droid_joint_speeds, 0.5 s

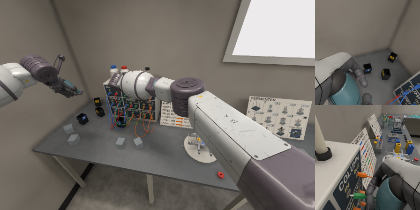R joints 100 -5 -100 48 -121 103 -12, 891 58 1059, 49 -5 -87, -26 -96 -10, 0, tips 22 49 134, 28 65 136, 9 55 79. L joints 101 67 -83 100 -117 75 -62, 781 423 1186, 38 -45 -81, -37 -88 31, 6, tips 24 -39 133, 26 -77 135, 9 -54 93. Torso joints 541. Base. Camera 151 -6 1537, 81 -6 -58, -7 -100 0

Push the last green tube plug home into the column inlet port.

[0.00, 0.00, -0.01, -0.03, 0.00, -0.02, -0.02, 1.00, 0.000, 0.000, 0.000, 0.000, 0.000, 0.000, 0.000, 0.000, 0.000, 0.00, 0.00, 0.00, 0.00, 0.00, 0.00, 0.00, 0.95, 0.000, 0.000, 0.000, 0.000, 0.000, 0.000, 0.000, 0.000, 0.000, 0.000, 0.000, 0.000, 0.000]
